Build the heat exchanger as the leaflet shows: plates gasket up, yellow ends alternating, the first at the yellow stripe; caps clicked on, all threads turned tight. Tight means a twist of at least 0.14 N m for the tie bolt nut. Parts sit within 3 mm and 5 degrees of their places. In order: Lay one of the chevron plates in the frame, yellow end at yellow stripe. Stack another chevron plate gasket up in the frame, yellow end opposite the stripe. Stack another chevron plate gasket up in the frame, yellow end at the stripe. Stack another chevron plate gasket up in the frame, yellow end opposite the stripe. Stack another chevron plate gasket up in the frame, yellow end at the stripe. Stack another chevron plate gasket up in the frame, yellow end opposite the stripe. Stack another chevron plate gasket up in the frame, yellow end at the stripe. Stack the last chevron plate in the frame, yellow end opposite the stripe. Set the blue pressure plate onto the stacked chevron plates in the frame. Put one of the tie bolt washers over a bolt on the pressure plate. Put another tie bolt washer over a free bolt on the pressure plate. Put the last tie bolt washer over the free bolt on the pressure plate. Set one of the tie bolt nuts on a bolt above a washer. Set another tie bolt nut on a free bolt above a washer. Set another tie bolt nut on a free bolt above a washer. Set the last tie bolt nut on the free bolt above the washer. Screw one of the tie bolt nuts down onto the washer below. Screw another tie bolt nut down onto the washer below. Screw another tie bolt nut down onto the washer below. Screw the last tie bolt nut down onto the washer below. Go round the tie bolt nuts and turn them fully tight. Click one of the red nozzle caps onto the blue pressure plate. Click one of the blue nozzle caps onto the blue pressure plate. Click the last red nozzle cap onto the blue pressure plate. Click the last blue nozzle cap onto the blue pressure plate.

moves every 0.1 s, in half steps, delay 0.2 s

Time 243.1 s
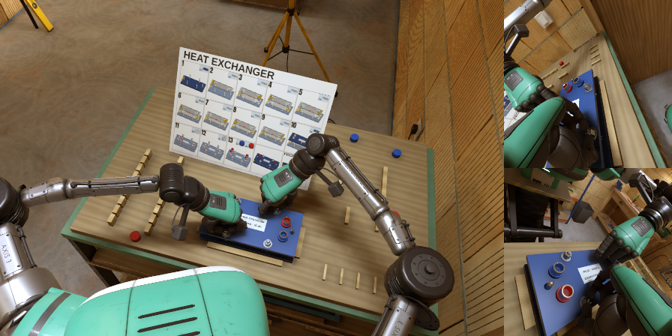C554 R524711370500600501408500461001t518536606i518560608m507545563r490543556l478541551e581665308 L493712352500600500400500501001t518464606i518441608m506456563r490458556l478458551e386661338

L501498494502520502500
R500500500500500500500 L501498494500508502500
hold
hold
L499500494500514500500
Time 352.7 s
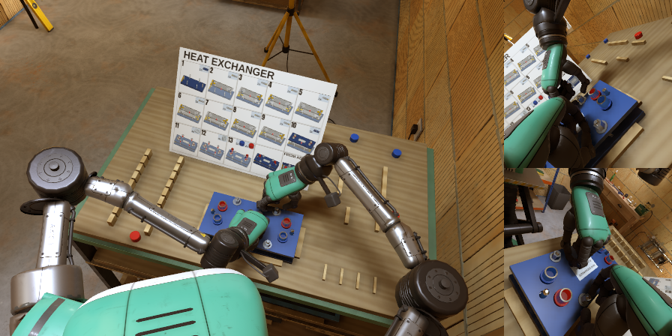C554 R525711371500600501401500486011t517529607i517566608m506544574r490540566l479538559e586668304 L512714348509598516449518416000t517459603i519449606m506455563r490457556l478458551e417652350

R502502502t500503500i500497500
R500500498t500505500i500495500
R499498496498498500500
R500500498i500495500
R500502500500502500500i500495500
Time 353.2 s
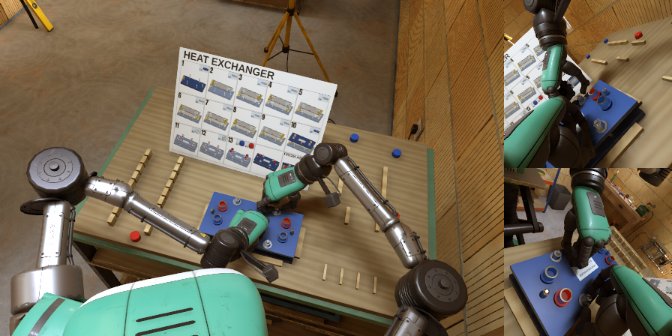C554 R524711370500600501401500485007t517531607i518563608m506544574r490540566l479539560e586668304 L512714348509598516449518416000t517459603i519449606m506455563r490457556l478458551e417652350

Rt500501500i500499500
R503502505500504500500t500502500
R503502505498504500500t501505497i501493496m500500499r500501499l500500499
R503502505500508500500t502512492i503485491m500500497r500500497l500500497
R503502505500516500500t503518488i505480487l501500497
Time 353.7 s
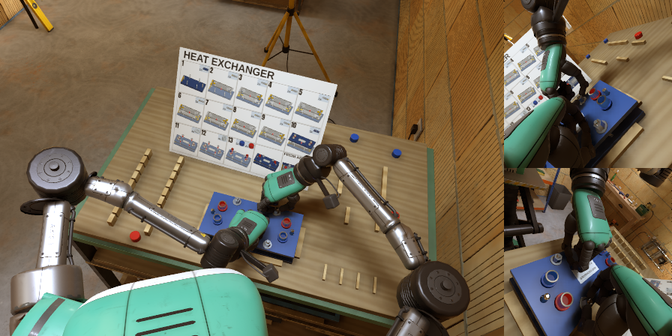C554 R524711369500600501401500487003t517534607i518560608m506544574r490540566l479539560e587668303 L512714348509598516449518416000t517459603i519449606m506455563r490457556l478458551e417652350

R503502503500524500500m500500497r500500497
R503502503500528500500t502519488i503480487m500500497r500500497l501501498
R505502505500528502500m500500497l500500498e518490481
R505502505500522502500m500500497r500500497l500500498
R505504505500514500500t505519488m500500497r500500497l500500498
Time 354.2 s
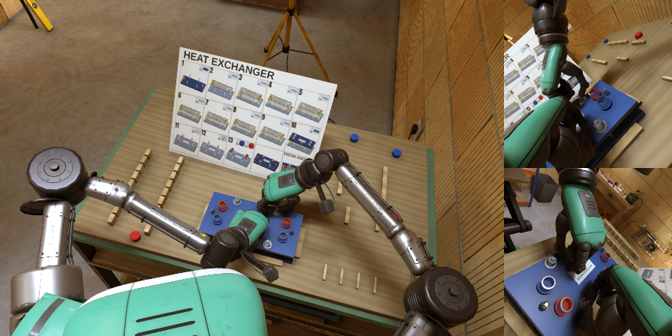C554 R524711369500600501400500502001t516535606i518559608m506544570r490540562l479540556e590668300 L512714348509598516449518416000t517458603i519448606m506455563r490457556l478458551e417652350

hold
Rm500500497r500501498l500501498
hold
hold
Rt503510495i502489494
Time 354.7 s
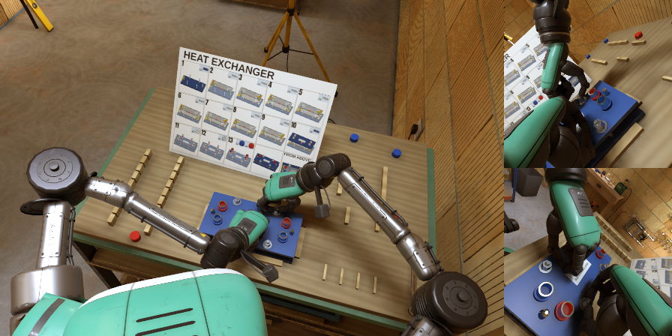C554 R524710369500600501401500512001t515535606i519559609m506544564r490541558l479541552e592666298 L512714348509598516449518416000t517459603i519448606m506455563r490457556l478458551e417652350

Rt500499500i500499500m500500501r500499501l500500501
Ri500501500
Rt500498500i499502500
Rt500498500i500502500
Rt500497500i500503500
Rt501496500i499506499m500500504r500500502l500499502
Rt502497500i499504499m500500506r500500503l500499504
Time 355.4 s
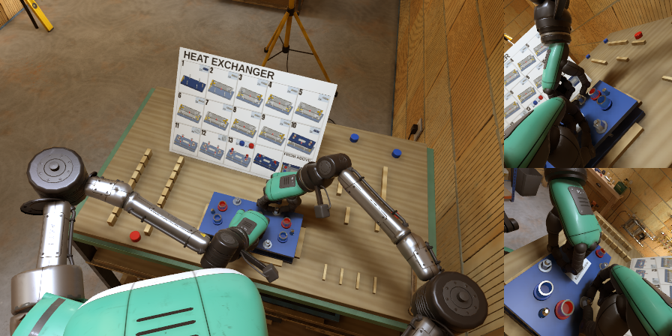C554 R524711369500600501401500513005t515532606i519562609m506544565r491540559l478541553e592666298 L513714348509598516449518416000t517459603i519449606m506455563r490457556l478458551e417652350

R501502504m500500506r500499503
Rm500500505r500500502l501499504
Ri500499500r500500502
Rm500500502r500500502
R503498505t501500500r500500502l500500501 L500528502
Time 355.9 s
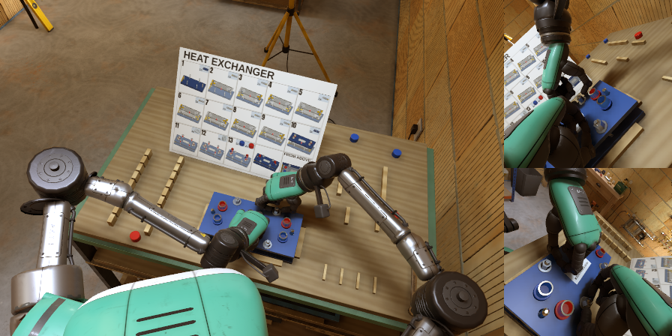C554 R524711369500600501401500513010t517529606i518566608m506544573r491539563l479539559e592666298 L513714348509598516449518416000t517459603i519449606m506455563r490457556l478458551e417652350

R503490505 L500522502
R501480504r499501501 L496510501
R502472502r499501501 L491494502498500502500
R500472502r500501501 L479480504495502503500t503485491i503515490m500500501
R500478500 L462470506491504504500t502495497i501504495m500502503r500502504l500501501
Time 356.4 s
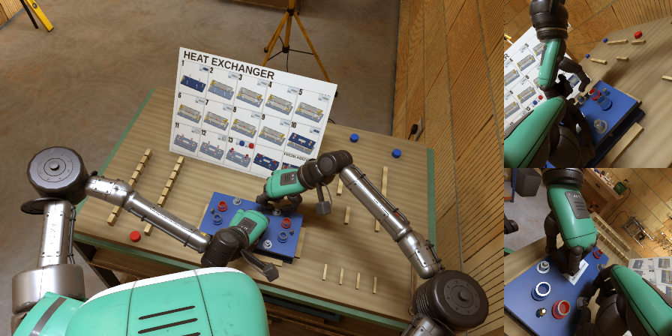C554 R525707370500600501401500513010t518529606i518565608m506544574r490540565l479539560e592665298 L512714348507599515449516416000t517459605i519449607m506455563r490457556l478458551e416651350

R498488500r500500501 L448470505489506506500t501507501i499491500m500503507r500503508l501502504
L439480507486508507500t501512503i498486501m500501510r500502506l501502505e424490472
L439490507484508509500t500512503
L441498508486506507500t500508502r500500502
L458502505491504506500t500503499r500500502l500500502
